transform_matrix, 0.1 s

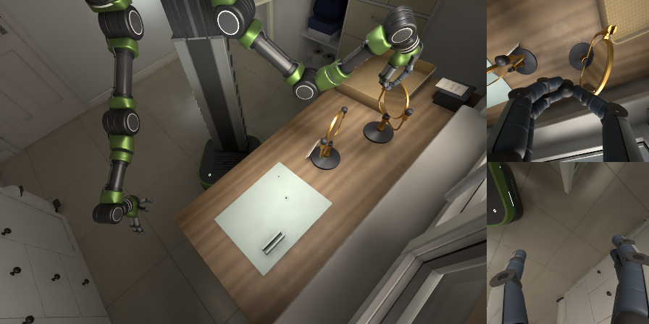R 646 -212 -10, 0 0 -100, 100 0 0, 126, tips 0 -75 146, 12 74 147, -12 74 147. L 197 784 319, 1 0 -100, -35 94 -1, 12, tips 0 14 144, 12 -15 146, -12 -15 146. Base. Camera 948 405 946, -53 -17 -83, -11 98 -13
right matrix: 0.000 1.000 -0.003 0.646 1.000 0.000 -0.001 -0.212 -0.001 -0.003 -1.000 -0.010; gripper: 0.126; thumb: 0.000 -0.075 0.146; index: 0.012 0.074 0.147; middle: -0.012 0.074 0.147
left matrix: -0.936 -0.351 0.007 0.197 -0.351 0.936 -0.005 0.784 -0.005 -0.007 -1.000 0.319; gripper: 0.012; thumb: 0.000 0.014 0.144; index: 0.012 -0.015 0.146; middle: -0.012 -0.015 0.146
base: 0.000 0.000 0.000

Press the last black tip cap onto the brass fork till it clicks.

right matrix: 0.000 1.000 -0.004 0.646 1.000 0.000 0.000 -0.212 0.000 -0.004 -1.000 -0.010
left matrix: -0.936 -0.352 0.006 0.139 -0.352 0.936 -0.001 0.816 -0.005 -0.003 -1.000 0.316; gripper: 0.000; thumb: 0.000 -0.012 0.129; index: 0.012 0.008 0.134; middle: -0.012 0.009 0.134
